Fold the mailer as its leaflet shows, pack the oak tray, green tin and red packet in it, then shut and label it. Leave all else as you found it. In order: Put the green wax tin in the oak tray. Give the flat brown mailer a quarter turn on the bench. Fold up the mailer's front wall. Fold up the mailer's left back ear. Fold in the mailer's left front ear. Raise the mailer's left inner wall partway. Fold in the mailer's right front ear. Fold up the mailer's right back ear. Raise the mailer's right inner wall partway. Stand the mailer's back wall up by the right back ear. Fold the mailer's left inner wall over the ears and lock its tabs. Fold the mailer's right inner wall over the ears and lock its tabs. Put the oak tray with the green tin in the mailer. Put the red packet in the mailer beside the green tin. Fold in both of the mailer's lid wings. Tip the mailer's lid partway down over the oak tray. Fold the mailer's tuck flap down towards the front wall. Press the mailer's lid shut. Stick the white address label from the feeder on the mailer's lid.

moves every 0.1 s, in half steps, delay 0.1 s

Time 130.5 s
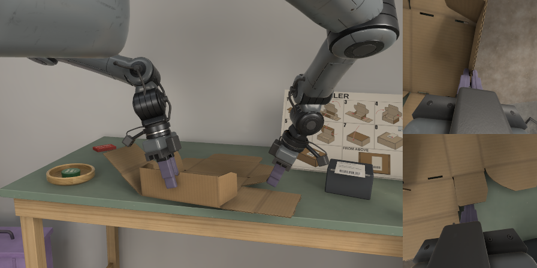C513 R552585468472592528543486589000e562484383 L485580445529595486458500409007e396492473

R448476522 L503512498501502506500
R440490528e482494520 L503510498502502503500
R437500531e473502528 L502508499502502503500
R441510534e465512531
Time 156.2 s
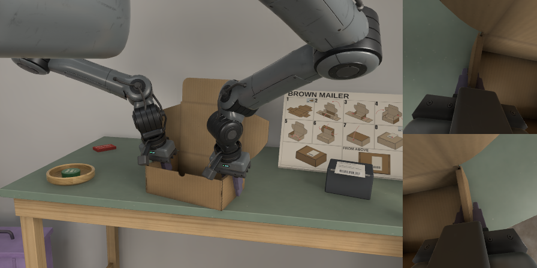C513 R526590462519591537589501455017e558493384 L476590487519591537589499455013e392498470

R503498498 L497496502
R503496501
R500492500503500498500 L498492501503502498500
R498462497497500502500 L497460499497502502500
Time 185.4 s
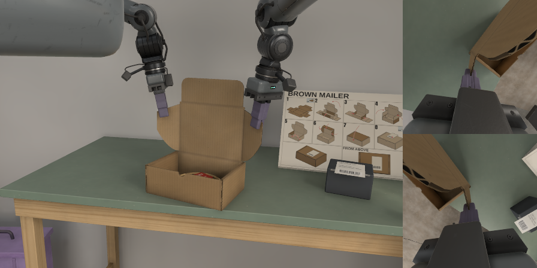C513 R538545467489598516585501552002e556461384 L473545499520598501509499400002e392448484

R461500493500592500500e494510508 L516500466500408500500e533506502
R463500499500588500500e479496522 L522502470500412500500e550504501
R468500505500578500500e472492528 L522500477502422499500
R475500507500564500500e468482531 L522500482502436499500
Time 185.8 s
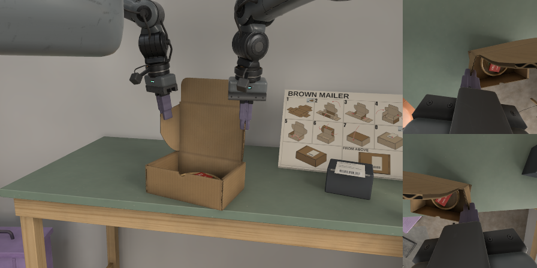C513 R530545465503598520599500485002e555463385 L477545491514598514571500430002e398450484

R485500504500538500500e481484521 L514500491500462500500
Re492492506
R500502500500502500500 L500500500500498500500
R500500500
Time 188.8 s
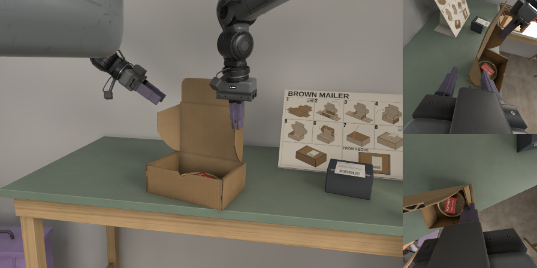C513 R526545466509598519590500456002e551460389 L470532506583554485483499401056e355462474

L509536514491538476500
L528558506496522488500
L542566497
L538544471
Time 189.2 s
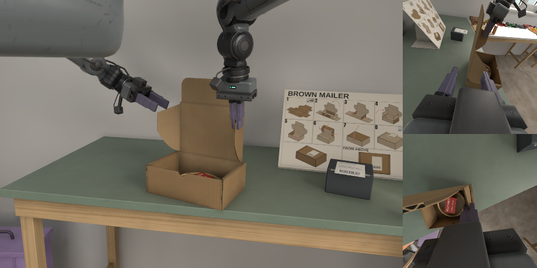C513 R526545466509598518590500456002e550460389 L472540509583538459455500411056e370471480

L532514451
L529500456
L530498468
L529498469
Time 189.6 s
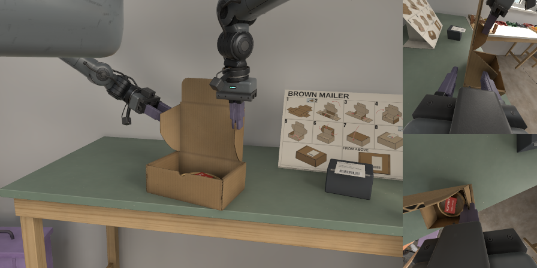C513 R526545466509598519590500455002e551460389 L479546501583538459456500410056e373474480

L529498469e511496504
L532500479
L538500492499500498460
L529502492500500500460
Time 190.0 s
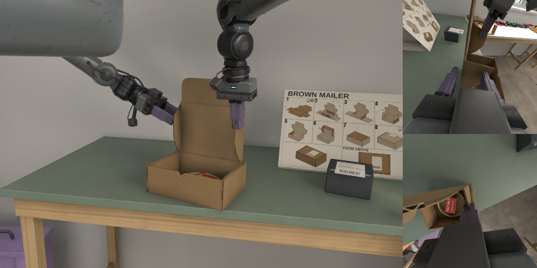C513 R526545466509598519589500455002e551460389 L486545496583538459455500411056e375474481

L520500489500500500460
L513500494
L513500503
L512500508500498500460
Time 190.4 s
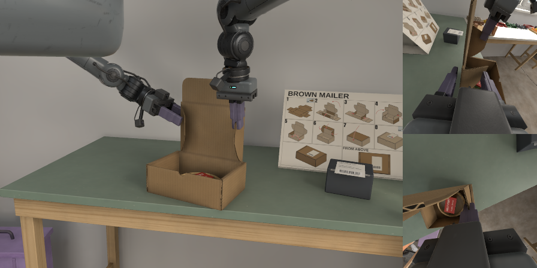C513 R526545466509598518589500455002e550460389 L491546494583537458455500411056e379475482

L511500507500500500490
L505500503500500500490
R497500500500500500528 L503500500500498500492
R483500504500492500500 L500500500500498500492
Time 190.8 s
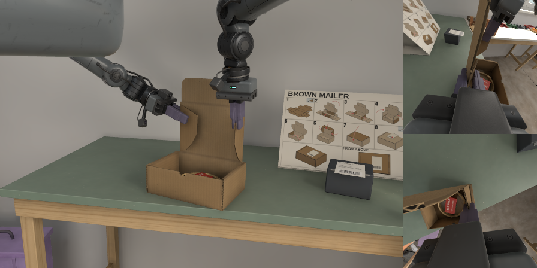C513 R526545466509598518590500455002e550460389 L493546495583537458455500411017e380475482

R468500505500486500500 L500500500500500500492
R474500503500490500500
hold
R500500500 L503500500500498500495
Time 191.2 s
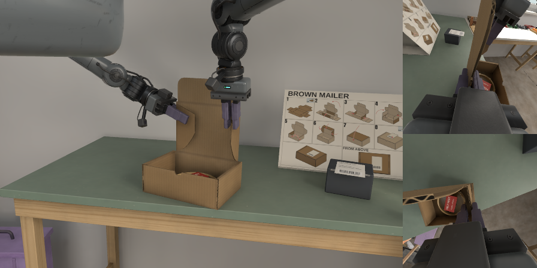C513 R522545466508598519592500461020e549460390 L493546495583537458455500411011e381475482

L503500500500498500495
L501500502500498500495
hold
hold
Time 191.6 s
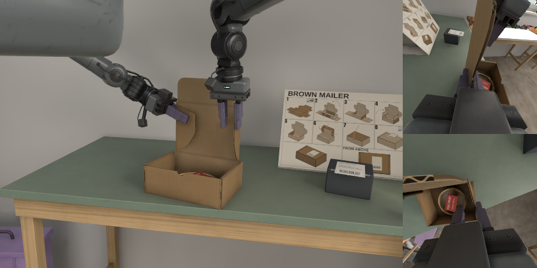C513 R522545466508598519592500461030e549460390 L493546495583537458454500411010e381475482

hold
hold
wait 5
R492510496515484493500 L496502485516498495500
R481520490529470484500 L489504470533498486500
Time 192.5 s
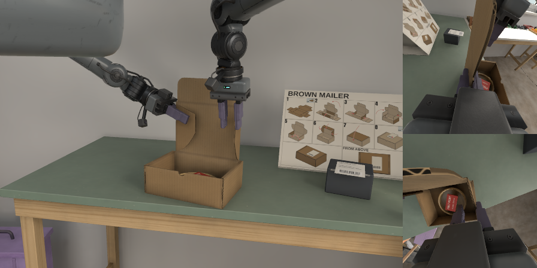C513 R522545466508598519592500461030e549460390 L493546495583537457454500411010e381475482

R479528474533466481500 L483508460540498483500
R482532465535466479500 L483512460540500483500
R488536463535470477500e539522456 L485516463540500483500e472498491
R488540466534474475500e528524464 L485518463540500483500
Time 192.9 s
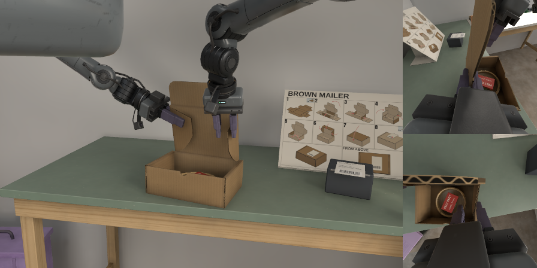C513 R518550461514588545598492484030e558464381 L490547488588537470457530415010e372474480

R489542470534478475500e522528470 L487522465540502483500
R492538468532484479470e515520475 L486524467540502483500
R510504446525492490500e534488457 L489524473534500485500
R529468425517498505500e554468417 L492520481527500489500
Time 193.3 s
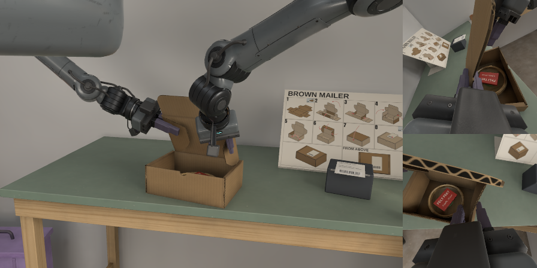C513 R516559454520571568597476496030e563469374 L486551480592533480463561430010e367476478

R555450435504500520500e562466377 L496518485521500491500
R567446459492500532500e560476358 L497516487518500490500
R535426492489500537500 L498512491511500494500
R485406520488502539500 L500504497503502497500
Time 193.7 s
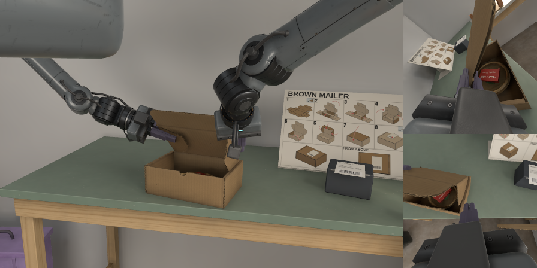C513 R525552441513569572599485496001e576463350 L485555477595529486468574441010e366479477

R445404540486502537500e488440530
R423414545486500537500e480448552
R406450546488500536500e473474568 L498502501
R390488548489502534500e468502581
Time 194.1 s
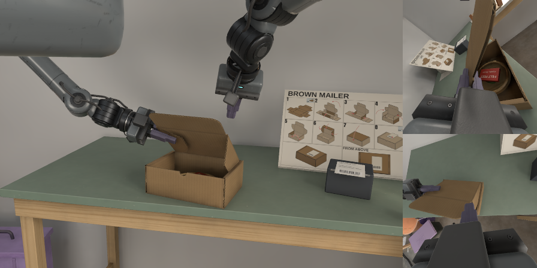C513 R517530447490576564598517495000e575452352 L485556476595528486469576443010e367480477

R380508549489502534500e463524584
R381514548489500534500e461534578
R395516542491500530500
R411514534492500525500
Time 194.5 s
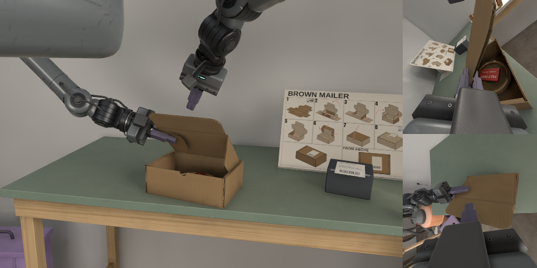C513 R492530458470576557590542492000e566455370 L485556476595528486469577443010e367480477

R438526506496500514500
R466542481499500506500
R484550471e502530496
R491550479e500528497
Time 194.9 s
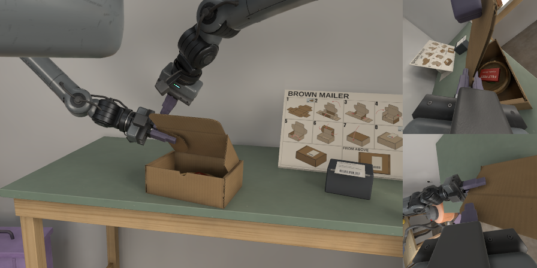C513 R477536460461574554585552490000e562464377 L485556476595528486469577444010e367480477

R494554487e499532498
R496558488e497532500
R497562487
R496566485
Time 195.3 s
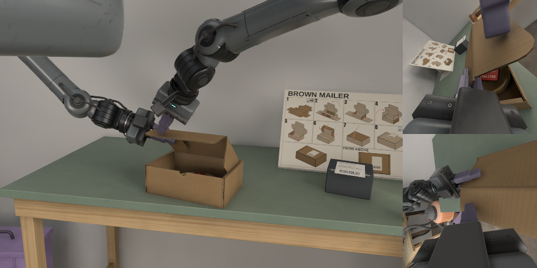C513 R476547457461574555584553490000e561470377 L485556476595528486469577444010e367480477

R502558499
R509548514
R517536530e487510513
R520528538
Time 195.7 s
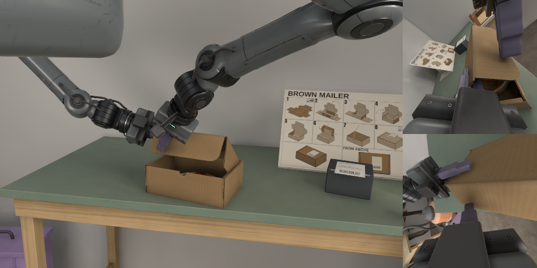C513 R476558457461574555584553490000e560478377 L485556476595528486469577444010e367480477

R515526521 L498504494509498495500
R503530497 L494516487521500491500
R497528484 L493522482524500488500
R499518486 L495522484522502489500e498534488
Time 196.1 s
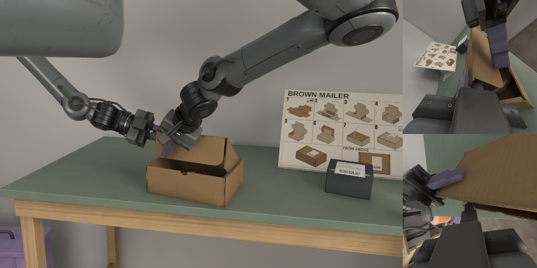C513 R478564461460574554584553490000e558480378 L484557476596526490472582450010e367482477

R498506488 L494522487521502491500e498532488
R497500490 L493524488521502491500e504528492
R498500491 L493524488519502492500
R498500491 L494522489516500492500
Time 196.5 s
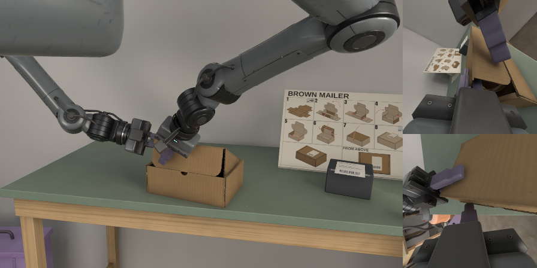C513 R477566458461574554585552490000e558482377 L484561473598520493478591465010e368488475

R496500493 L496518493513500494500
R496500495 L498514494511500494500
hold
L499504498502500499500
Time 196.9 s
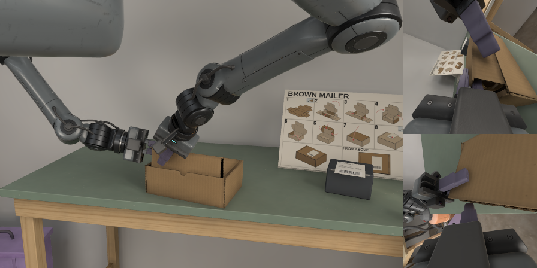C513 R476566456461574554585552490000e558482377 L483565472599516495483595475010e369493474

hold
hold
R504468486488502494500
R512440480477504491500e501430523
R535450505473504489500
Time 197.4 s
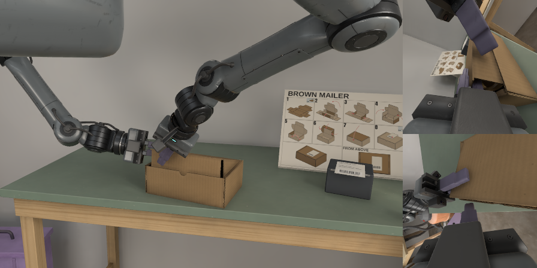C513 R476566456461575553585552489000e559480377 L483565472599516495483596476010e369493474

R555478533470506488500 L499500498500500500519
R565490545470506488500 L500494500
R562498545474504490500 L500488500
R545516533484504493500e472488528 L501488502
